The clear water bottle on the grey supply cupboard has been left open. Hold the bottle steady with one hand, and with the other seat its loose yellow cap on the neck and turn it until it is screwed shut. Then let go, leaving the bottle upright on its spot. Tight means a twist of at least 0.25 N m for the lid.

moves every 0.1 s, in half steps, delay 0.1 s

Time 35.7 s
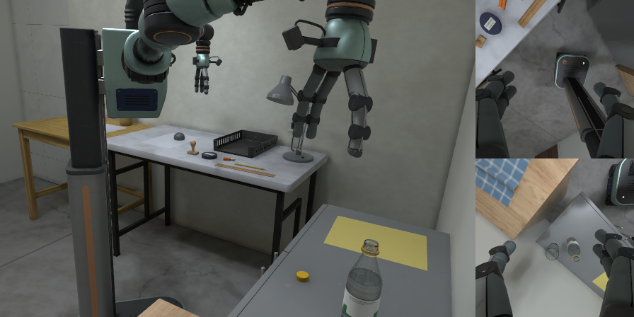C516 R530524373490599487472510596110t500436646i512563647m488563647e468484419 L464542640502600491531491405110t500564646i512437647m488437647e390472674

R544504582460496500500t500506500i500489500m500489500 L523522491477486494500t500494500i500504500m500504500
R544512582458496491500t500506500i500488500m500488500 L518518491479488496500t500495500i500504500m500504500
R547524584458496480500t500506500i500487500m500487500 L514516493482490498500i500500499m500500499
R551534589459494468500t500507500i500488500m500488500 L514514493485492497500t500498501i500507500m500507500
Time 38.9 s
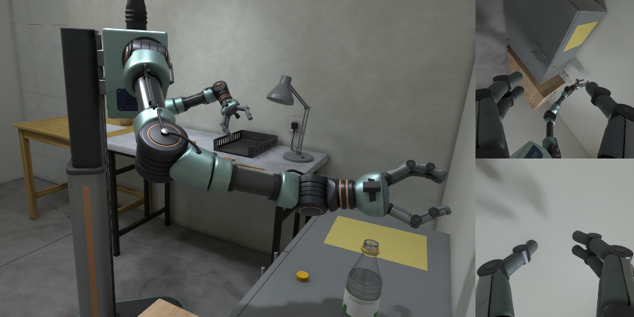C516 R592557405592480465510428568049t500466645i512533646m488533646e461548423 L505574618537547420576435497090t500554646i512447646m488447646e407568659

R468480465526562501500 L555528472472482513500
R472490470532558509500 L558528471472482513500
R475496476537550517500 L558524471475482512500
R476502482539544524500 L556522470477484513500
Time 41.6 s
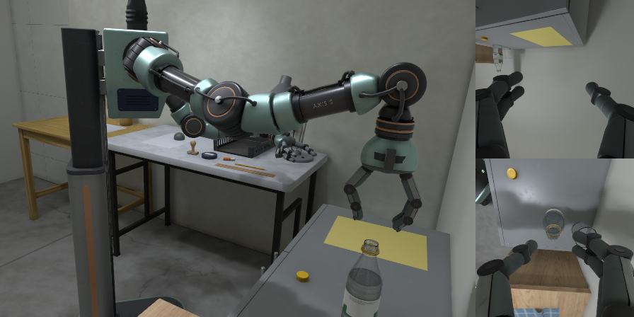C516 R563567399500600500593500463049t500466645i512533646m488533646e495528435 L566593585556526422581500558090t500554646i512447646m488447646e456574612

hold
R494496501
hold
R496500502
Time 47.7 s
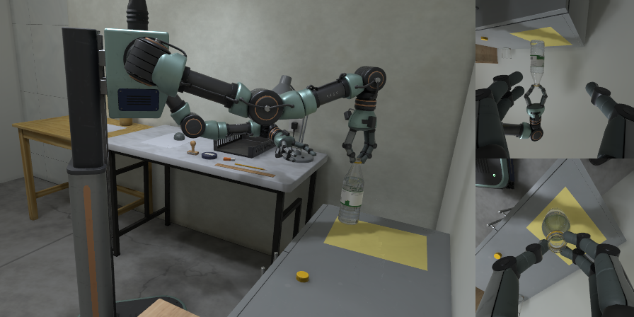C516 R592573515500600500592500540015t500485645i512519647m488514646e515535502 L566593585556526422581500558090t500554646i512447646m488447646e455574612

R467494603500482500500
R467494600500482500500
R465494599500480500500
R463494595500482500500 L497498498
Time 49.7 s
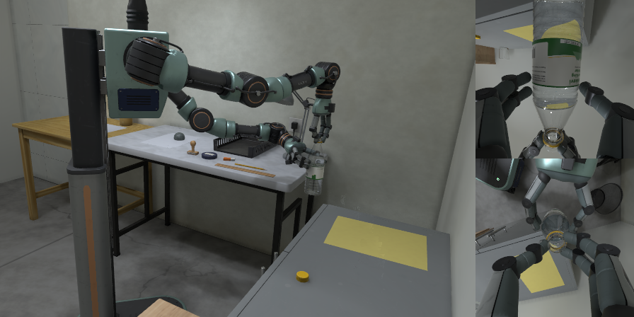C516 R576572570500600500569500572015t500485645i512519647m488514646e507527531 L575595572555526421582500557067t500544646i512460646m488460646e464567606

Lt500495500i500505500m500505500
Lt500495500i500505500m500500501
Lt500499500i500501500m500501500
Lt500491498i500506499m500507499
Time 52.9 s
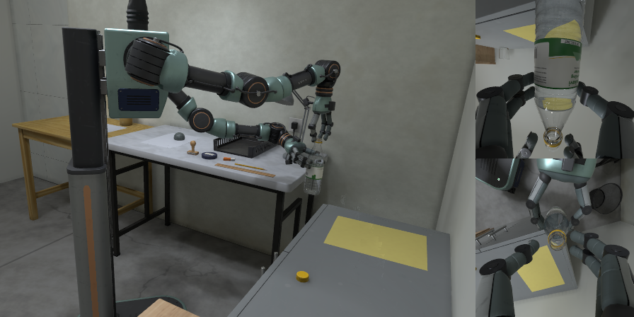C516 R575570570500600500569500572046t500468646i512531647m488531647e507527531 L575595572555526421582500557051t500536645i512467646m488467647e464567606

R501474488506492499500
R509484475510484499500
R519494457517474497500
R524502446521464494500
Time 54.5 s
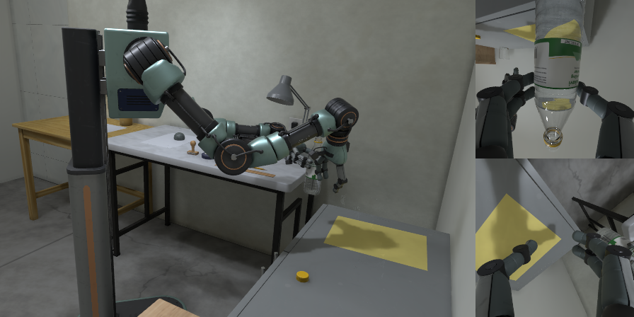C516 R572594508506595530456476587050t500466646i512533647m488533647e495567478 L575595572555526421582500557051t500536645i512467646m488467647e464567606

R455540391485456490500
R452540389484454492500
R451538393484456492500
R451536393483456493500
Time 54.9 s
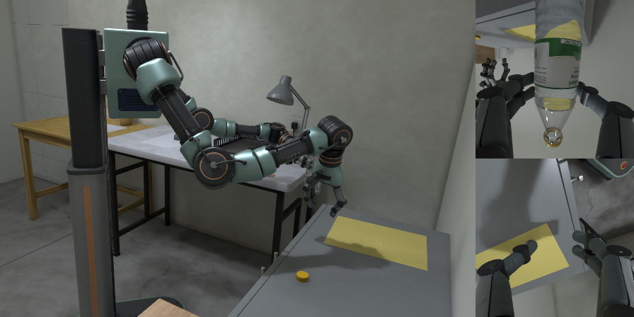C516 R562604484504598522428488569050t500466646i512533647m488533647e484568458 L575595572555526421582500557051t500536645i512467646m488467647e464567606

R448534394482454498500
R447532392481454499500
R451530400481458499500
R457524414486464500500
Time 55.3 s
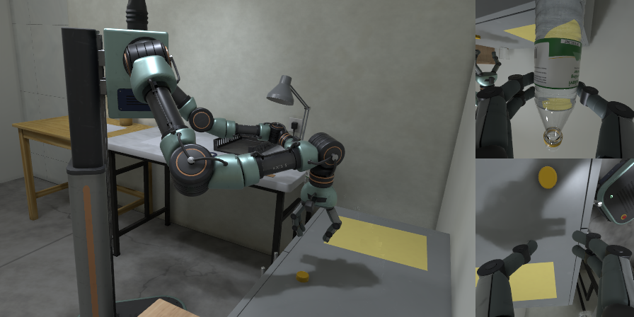C516 R552612461501599510409497542050t500466646i512533647m488533647e473563440 L575595572555526421582500557051t500536645i512467646m488467647e464567606

R466514439489474502500
R474508456490480501500
R487504479
R494500494
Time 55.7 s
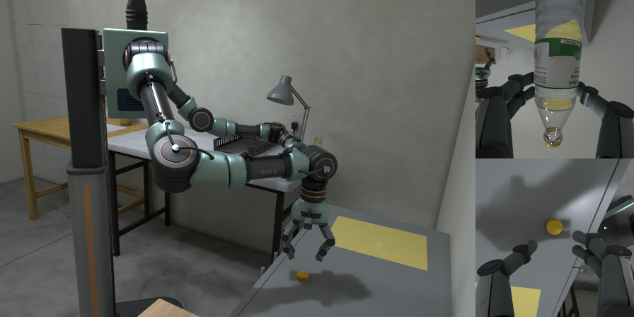C516 R544616446500600501402499522050t500466646i512533647m488533647e466556430 L575595572555526421582500557051t500536645i512467646m488467647e464567606

R497496501500500500500
hold
R497498501
R496508499
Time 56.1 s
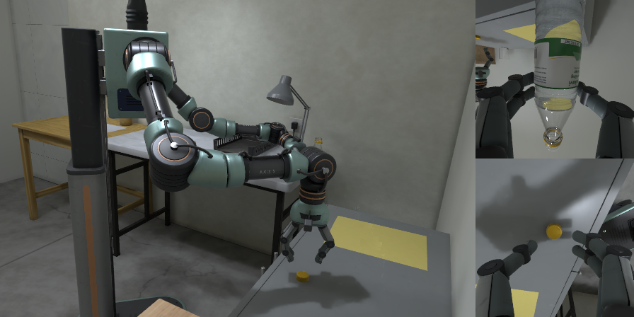C516 R544617445500600501402500520050t500466646i512533647m488533647e466555430 L575595572555526421582500557051t500536645i512467646m488467647e464567606

R496520499500498500500
R494532501
R497538501500498500500t500504500i500496500m500496500 L497496501
R497534501498498499500t500503499i500497499m500498499
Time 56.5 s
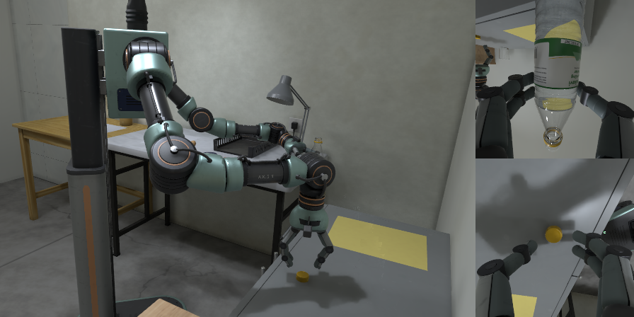C516 R544621445499600501402499519050t500466646i512533647m488533647e465558431 L575595572555526421582500557051t500536645i512467646m488467647e464567606

R496524499498496499500t500506499i500494499m500495499
R494518501t500501500i500499500m500499500
R496514499t500503500i500497500m500497500
R497506501t500500501i500500501m500499501
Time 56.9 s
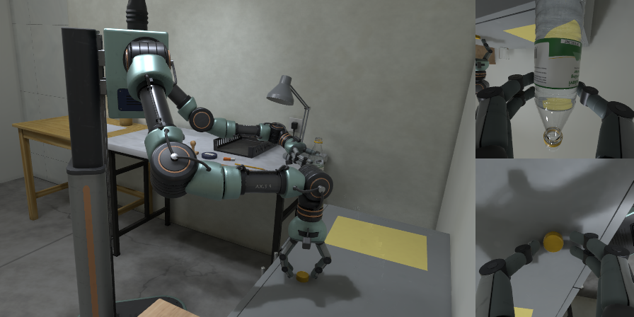C516 R544628444499600500402499517041t500471645i512528646m488529646e465562435 L575595572555526421582500557051t500536645i512467646m488467647e464567606

Rt500503500i500497500m500498500
Rt500499500i500501500m500500501
Rt500504500i500495500m500496500
Rt500505500i500495500m500495500
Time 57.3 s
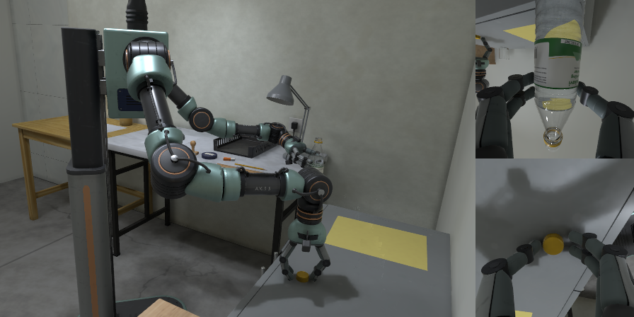C516 R544629444500600500402500517039t500472645i512527647m488528646e465562435 L575595572555526421582500557051t500536645i512467646m488467647e464567606

Rt500504500m500495500
Rt500505500i500494500m500495500
Rt500505500i500495500m500495500
Ri500494500m500495500
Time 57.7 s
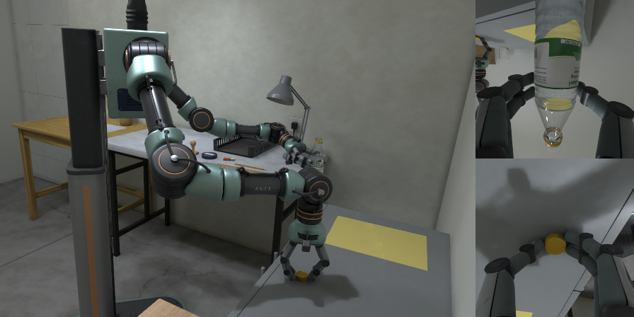C516 R544629444500600500402500517029t500476645i512522647m488523647e465562435 L575595572555526421582500557051t500536645i512467646m488467647e464567606

Rt500499500i500494500m500499500
Rt500502499i500498499m500498499
Rt500506498i500496498m500495498
Rt500510497m500495498
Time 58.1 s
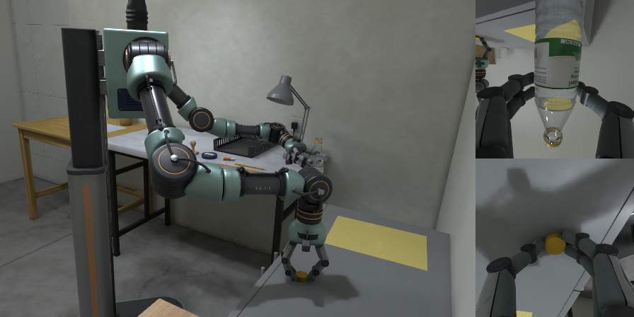C516 R544629444500600500402500517026t500477646i512518647m488521647e465562435 L575595572555526421582500557051t500536645i512467646m488467647e464567606

Rt500507498m500496499
Rt500507498
Ri500496499m500495499
hold
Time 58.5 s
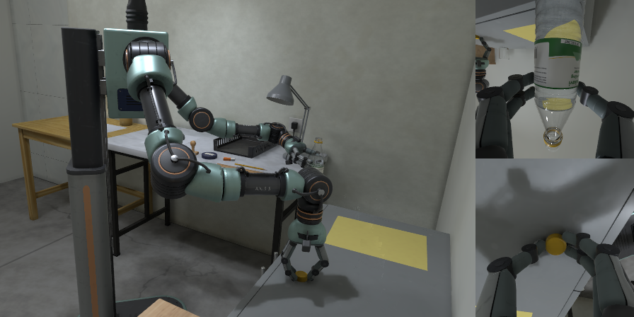C516 R544629444500600500402500517024t500479645i512519646m488521647e465562435 L575595572555526421582500557051t500536645i512467646m488467647e464567606

hold
Lt500481496m500515495
Rm500494498
R499498504t500507498i500495498
hold
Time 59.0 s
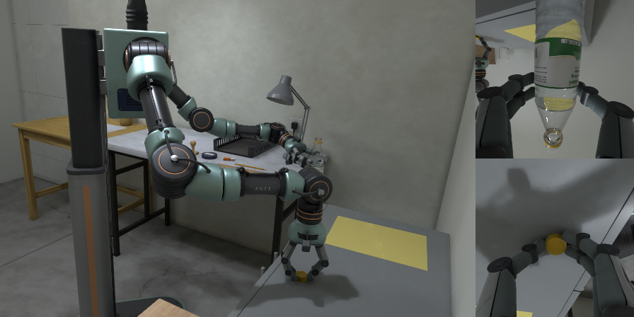C516 R544629444500600500402500517024t500479645i512519647m488521647e465562435 L575595572555526421582500557051t500536645i512468646m488468646e464567606

R499496502
Ri500495499
Rt500508498
hold
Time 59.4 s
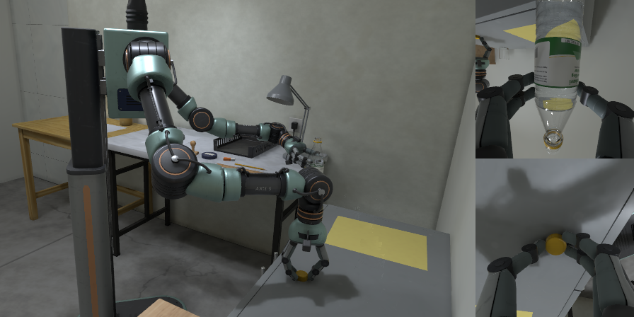C516 R544629445500600500402500517023t500479645i512518646m488521646e465563436 L575595572555526421582500557051t500536645i512468646m488468645e464567606

R496488502t500508497m500493498
R496482502
R496478499i500494498
R498478503
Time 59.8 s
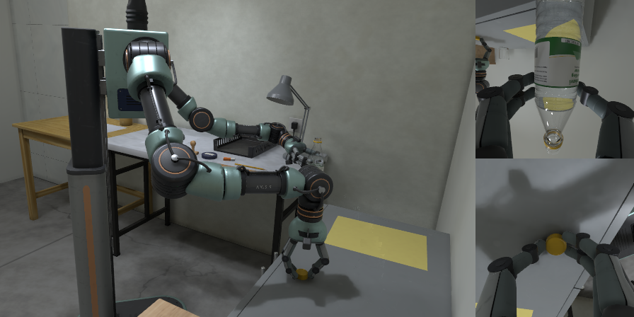C516 R544627445500600500402500517023t500479645i512519647m488521646e465562435 L575595572555526421582500557051t500536645i512468646m488468645e464567606

R503482517503498499500
R511482531506498499500
R522478550507496497500
R531472569509494497500
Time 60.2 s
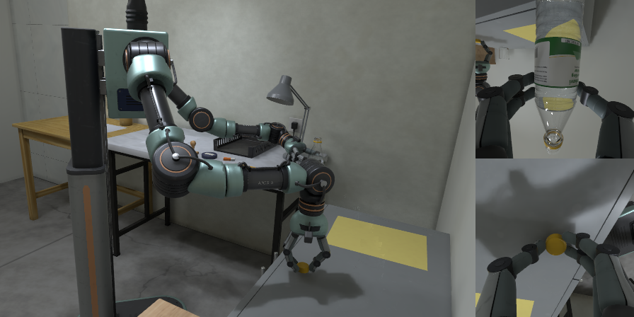C516 R545624448500600502401500517023t500479645i512518646m488521646e466562435 L575595572555526421582500557051t500536645i512468646m488468645e464567606

R537466582511494498500
R542462593514494497500
R543458598514494497500
R540458596512492496500
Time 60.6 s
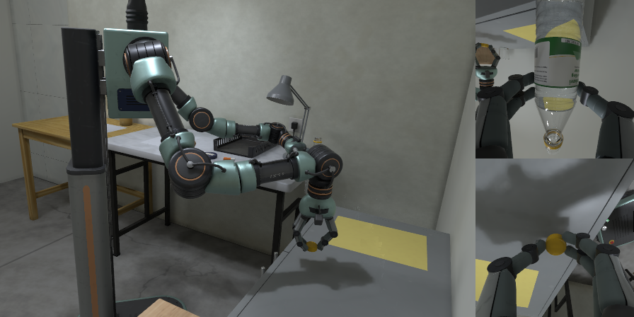C516 R554618465502599510401500512023t500479645i512518646m488521646e474567446 L575595572555526421582500557051t500536645i512468646m488468645e464567606

R537456596512492496500
R534454597512494496500
R536450598512494496500
R532452596512492496500
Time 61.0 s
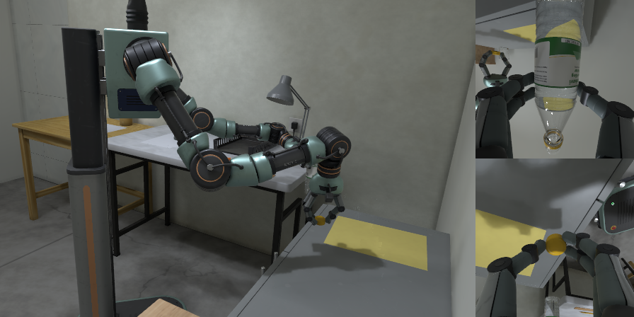C516 R563609486503598520400502507023t500479645i512518646m488521646e485570462 L575595572555526421582500557051t500536645i512468646m488468645e464567606

R533448599511492495500
R531448595509492497500
R531446595507492497500
R528446595507494497500
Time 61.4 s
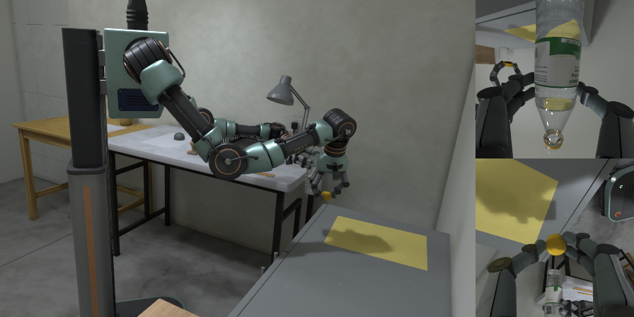C516 R571598507504596528400504501023t500479645i512518646m488521646e494567478 L575595572555526421582500557051t500536645i512468646m488468645e464567606

R527442597505494496500
R526440594502492497500 Li500515496m500514497
R523438595501492496500
R520438593498492496500
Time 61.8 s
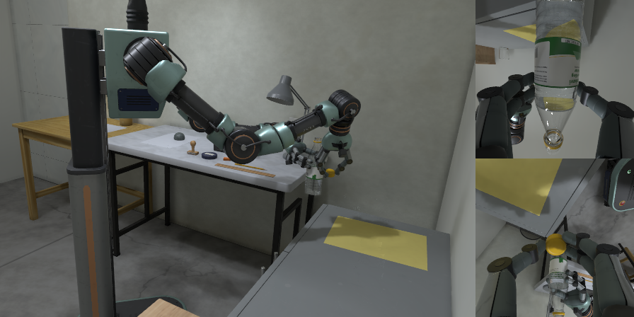C516 R578586528504595531400506496023t500479645i512518646m488521646e503559495 L575595572555526421582500557051t500536645i512468646m488468645e464567606

R517432593494492498500
R511430592488490499500
R497432594481488499500
R486438594476488501500
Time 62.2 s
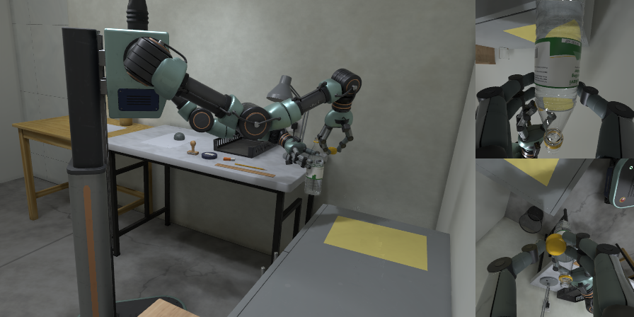C516 R583573548503596527401506489023t500479645i512518646m488521646e509544511 L575595572555526421582500557051t500536645i512468646m488468645e464567606

R473454588473488501500
R463474577474486499500
R464490558477488499500
R471496536484492499500
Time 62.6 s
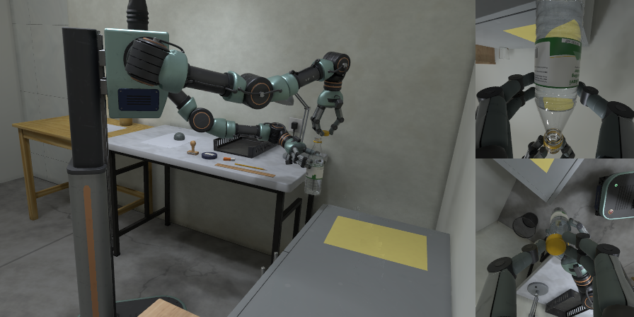C516 R579564567500600508402502478023t500479645i512518646m488521646e509526528 L575595572555526421582500557051t500536645i512468646m488468645e464567606

R482500517491496499500
R492500502498498499500
hold
hold
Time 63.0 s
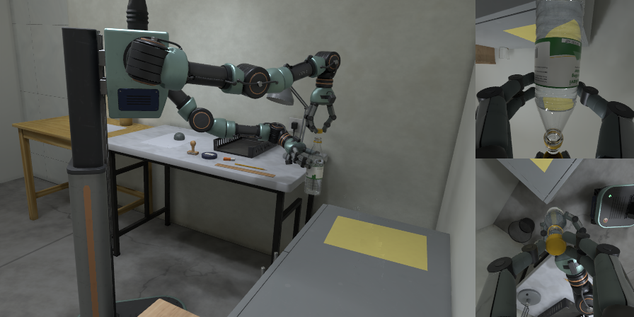C516 R576563572501600500403500474023t500479645i512518646m488521646e507521533 L575595572555526421582500557051t500536645i512468646m488468645e464567606

hold
hold
hold
R493498496
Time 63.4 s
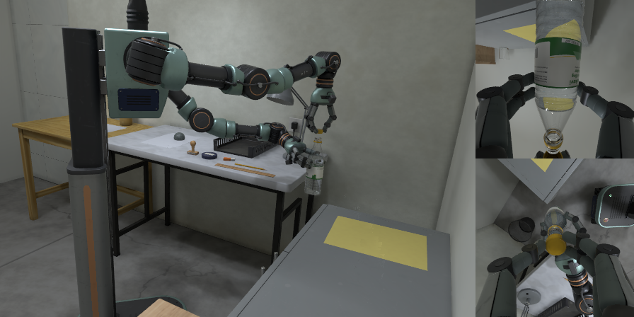C516 R576564572501600500403501474023t500479645i512518646m488521646e507521532 L575595572555526421582500557051t500536645i512468646m488468645e464567606

hold
hold
hold
R494498498
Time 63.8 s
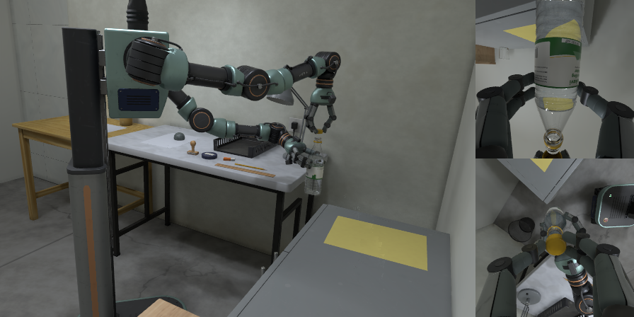C516 R576564572501600500403501474023t500479645i512518646m488521646e507522532 L575595572555526421582500557051t500536645i512468646m488468645e464567606

R494504498
R495508497
R496508495
R496508495499500502500
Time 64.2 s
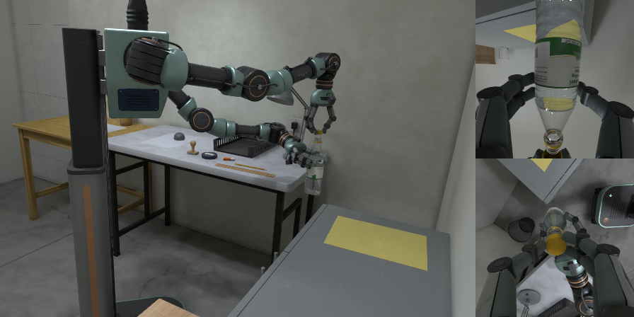C516 R576565572501600500403501474023t500479645i512518646m488521646e507523532 L575595572555526421582500557051t500536645i512468646m488468645e464567606

R495508497
R494508498
R494508498
R494508498
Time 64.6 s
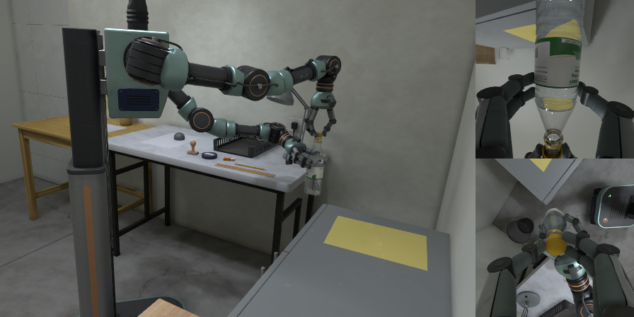C516 R576567571500600500403500474023t500479645i512518646m488521646e507522532 L575595572555526421582500557051t500536645i512468646m488468645e464567606

R493508496
R493508496
R495510497
R494510498
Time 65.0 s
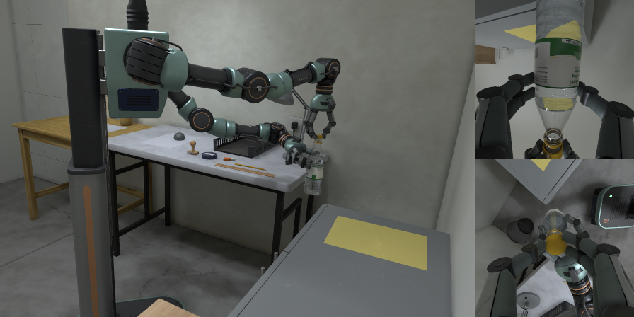C516 R576569571500600500403500474023t500480645i512518646m488521646e507524532 L575596572555526421582500557051t500536645i512468646m488468645e464567606

R494494498 L496496499
hold
hold
hold
